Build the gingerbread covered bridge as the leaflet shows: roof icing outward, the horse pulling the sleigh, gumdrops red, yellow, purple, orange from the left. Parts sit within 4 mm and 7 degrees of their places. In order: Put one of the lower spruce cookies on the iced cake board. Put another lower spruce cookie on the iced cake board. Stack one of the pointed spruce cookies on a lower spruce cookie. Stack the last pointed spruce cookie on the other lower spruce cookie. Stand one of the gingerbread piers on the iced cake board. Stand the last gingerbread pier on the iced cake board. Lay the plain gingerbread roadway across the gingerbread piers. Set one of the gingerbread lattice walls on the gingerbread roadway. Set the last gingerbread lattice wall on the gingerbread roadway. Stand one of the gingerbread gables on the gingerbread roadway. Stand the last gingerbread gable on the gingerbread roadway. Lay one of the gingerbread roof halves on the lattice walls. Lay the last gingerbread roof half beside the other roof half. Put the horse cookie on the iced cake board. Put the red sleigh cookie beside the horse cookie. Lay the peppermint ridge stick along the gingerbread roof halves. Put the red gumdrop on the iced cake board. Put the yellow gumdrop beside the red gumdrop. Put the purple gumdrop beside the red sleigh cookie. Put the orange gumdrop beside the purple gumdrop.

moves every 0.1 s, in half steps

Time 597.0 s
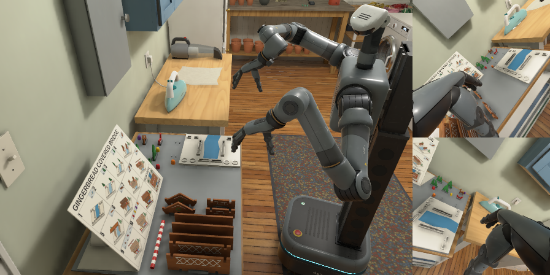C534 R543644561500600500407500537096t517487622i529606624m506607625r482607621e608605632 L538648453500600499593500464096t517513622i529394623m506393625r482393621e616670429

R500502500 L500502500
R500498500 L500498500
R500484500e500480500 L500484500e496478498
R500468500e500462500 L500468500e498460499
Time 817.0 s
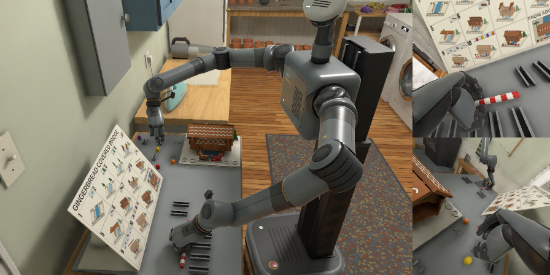C534 R446688528501600500513500401024t517527623i525567625m506567624r487540567e520619590 L480710405502597525598492520002t517469608i525443609m506456575r487460567e575607380

Lt501495497i500505497m500500497r500500497
Lt501494497i500506497
Lt501493497i500507497m500500497r500500497
Lm500500497r500500497
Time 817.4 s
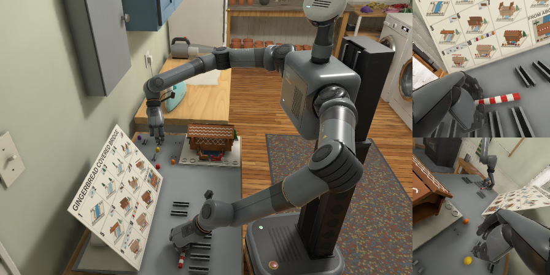C534 R446688528501600500513500401024t517527623i525567625m506567624r487540567e520619590 L480710405502597525598492520000t517467607i525445608m506456571r487460563e575607380

Lm500500497r500500497
Lm500500497r500500497
L504500502m500500497r500500497
L506486501
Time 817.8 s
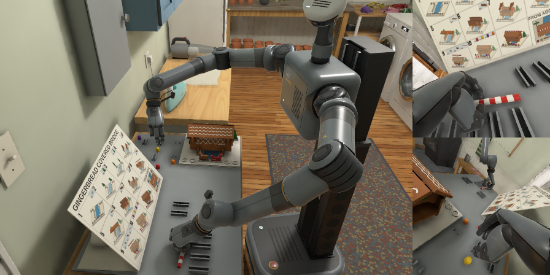C534 R446688528501600500513500401024t517527623i525567625m506567624r487540567e520619590 L480710405503597525598492520000t517467607i525445608m506456567r487460559e575607381

L507472504t502493498m500500497r500499498
L510464519500506500500
L514464542500516500500
L517468573500526500500m500499498r500499499
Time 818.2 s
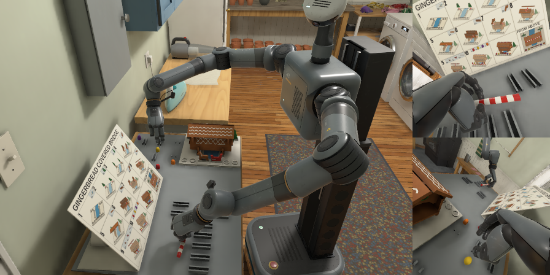C534 R446688528501600500513500401024t517527623i525567625m506567624r487540567e520619590 L482701411504597524599493512000t517467607i525445609m506456565r487459558e577601381

L521472596500534500500
L523474608498538499500
L526474612499540497500e438468530
L526472612501540498500e433464536
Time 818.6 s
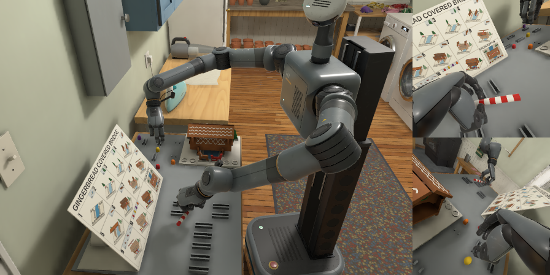C534 R446688528501600500513500401024t517527623i525567625m506567624r487540567e520619590 L485696432511597522599492487001t517467607i525445609m506455563r487458557e572595383

L526472612500540500500e429464543
L528474613500540500500e426468549
L526474612499540497500e428472550
L528476613499540497500e426466558
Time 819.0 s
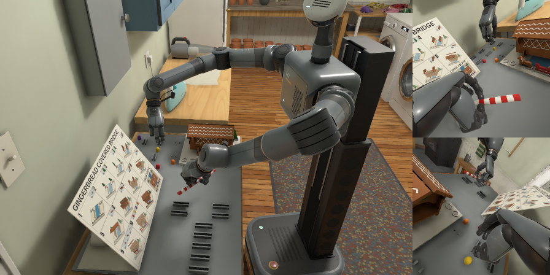C534 R446688528501600500513500401024t517527623i525567625m506567624r487540567e520619590 L490688459518597517589491455001t517467607i525445609m506455563r487458557e563589389

L529476614501540498500e425472562
L528474613500540500500e426478569
L529474614498540499500
L529474611498540499500
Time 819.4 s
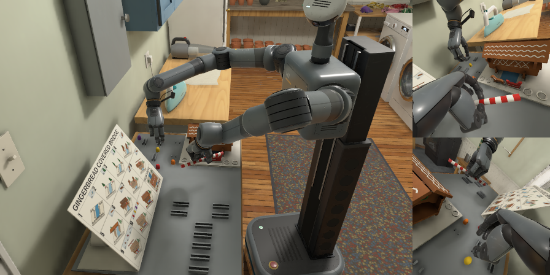C534 R446688528501600500513500401024t517527623i525567625m506567624r487540567e520619590 L494682483523597510571490430001t517467607i525445609m506455563r487458557e550582401

L526472612500540500500
L523472613499538502500e444516565
L524472611500538500500e446530562
L524470611500538500500e449542561
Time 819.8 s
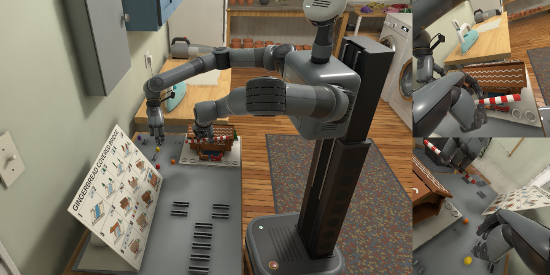C534 R446688528501600500513500401024t517527623i525567625m506567624r487540567e520619590 L499675508524597502546490412001t517467607i525445609m506455563r487458557e539581416

L524470611500538500500e451550565
L522472605500536500500e457550567
L521478591502532501500e462550566
L514496562502522501500e473544549
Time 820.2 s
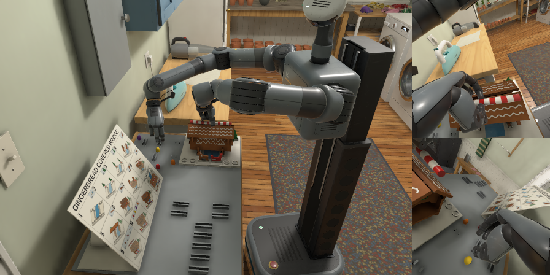C534 R445688528501600500513500401024t517527623i525567625m506567624r487540567e520619590 L502670529524597496522490403001t517467607i525445609m506455563r487458557e531587430

L510512533500512500500
L505512512
L504506502502500501500
hold
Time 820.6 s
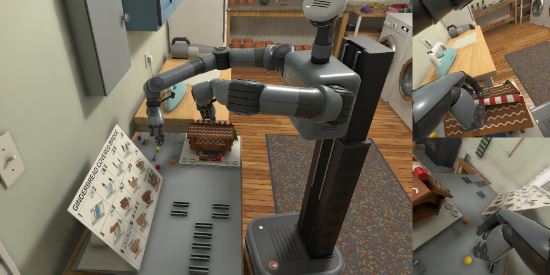C534 R446688528501600500513500401024t517527623i525567625m506567624r487540567e520619590 L503672532524597495519490402001t517467607i525445609m506455563r487458557e529590434

hold
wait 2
L503500499
L502498496
hold
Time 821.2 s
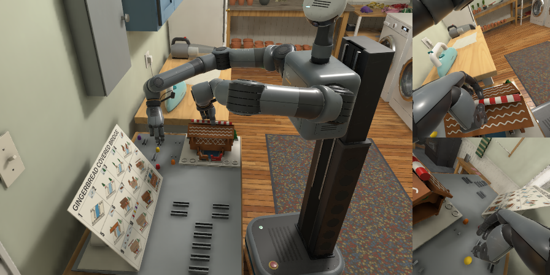C534 R446688528501600500513500401024t517527623i525567625m506567624r487540567e520619590 L503671532524597495519490402001t517467607i525445609m506455563r487458557e529590434

hold
hold
L504504502499496502500
L503506504501490503500
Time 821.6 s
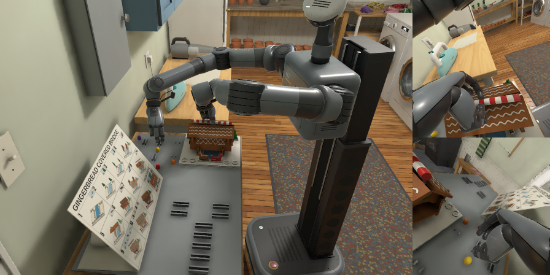C534 R446688528501600500513500401024t517527623i525567625m506567624r487540567e520619590 L503671532524597495520490402001t517467607i525445609m506455563r487458557e530590434

L502506505503488504500
L503506504503490504500
L504508502504492502500
L504510502502496501500
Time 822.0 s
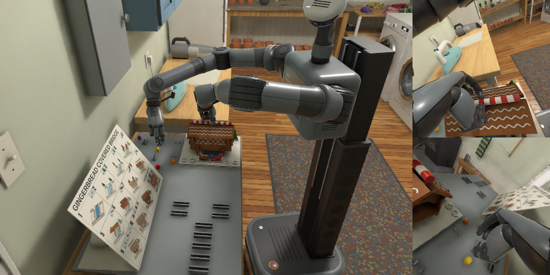C534 R446688528501600500513500401024t517527623i525567625m506567624r487540567e520619590 L502673533523597499527493404001t517467607i525445609m506455563r487458557e530587434

L504510502
hold
L504502500
hold
hold
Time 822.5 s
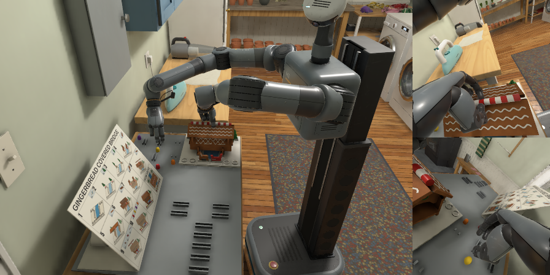C534 R446688528501600500513500401024t517527623i525567625m506567624r487540567e520619590 L502674533523597499528493404001t517467607i525445609m506455563r487458557e530588434

Lt501497499i500504498
Lt500501500i500501500
Li500499500
Lt500501500i500498500
